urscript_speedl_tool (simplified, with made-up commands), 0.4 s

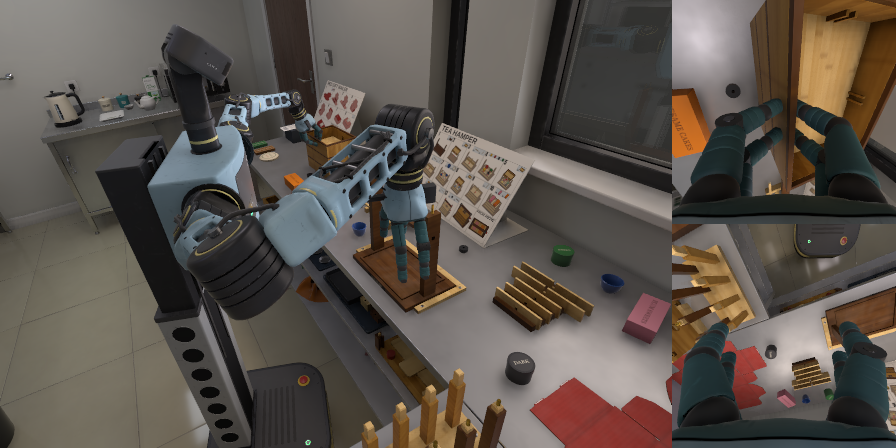R 83 413 538, 0 100 0, -13 0 99, 112, tips 19 -66 131, 19 66 131, -19 66 131, -19 -66 131. L -144 593 1599, 34 92 19, 81 -38 45, 1, tips 19 10 131, 19 -8 130, -19 -8 130, -19 9 131. Base. Camera 753, -5 54 84, 100 9 0

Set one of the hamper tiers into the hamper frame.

right: speedl(in_tool([0.000, 0.001, 0.000, 0.00, 0.00, 0.00]), a=5)
right: rq_move(0)
right: set_thumb([0.000, 0.000, 0.000])
right: set_index([0.000, 0.000, 0.000])
right: set_middle([0.000, 0.000, 0.000])
right: set_ring([0.000, 0.000, 0.000])
left: speedl(in_tool([-0.094, 0.035, -0.077, 0.00, 0.00, 0.00]), a=5)
left: rq_move(255)
left: set_thumb([0.000, 0.000, 0.000])
left: set_index([0.000, 0.000, 0.000])
left: set_middle([0.000, 0.000, 0.000])
left: set_ring([0.000, 0.000, 0.000])
set_base([0.000, 0.000, 0.000])
